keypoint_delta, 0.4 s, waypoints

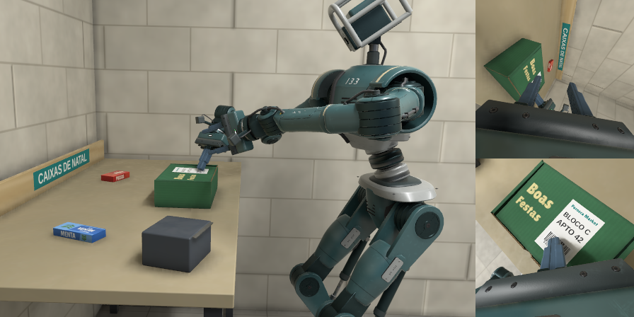R -115 289 1424, -36 81 -47, -80 0 61, 0. L -74 174 1213, -79 34 50, -30 -94 16, 50. Base. Camera 388, 0 18 98, 100 -2 0

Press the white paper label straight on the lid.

R504483515533501477478503519 L500500500 B500500500
